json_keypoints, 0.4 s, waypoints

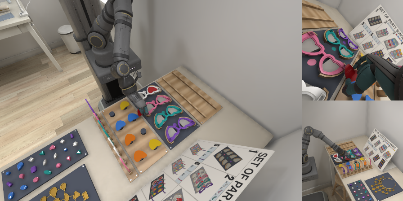R 512 3 864, 1 0 -100, 100 9 1, 21, tips 14 15 91, 14 62 92, 5 37 57. Base. Camera 830 -128 1434, -50 29 -82, 52 85 -2
{"arm": {"points": [510.5, 2.6, 984.4, 491.3, 0.7, 864.2, 532.3, 4.5, 864.6], "thumb": [14.0, 15.4, 90.7], "index": [13.8, 61.6, 91.5], "middle": [5.2, 36.6, 56.9]}, "base": [0.0, 0.0, 0.000]}

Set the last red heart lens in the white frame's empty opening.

{"arm": {"points": [422.3, 46.4, 977.5, 409.3, 45.4, 857.5, 435.3, 47.8, 857.5], "thumb": [14.0, 19.4, 89.7], "index": [14.8, 56.1, 90.5], "middle": [5.2, 36.7, 54.4]}, "base": [-0.1, 0.1, 0.000]}
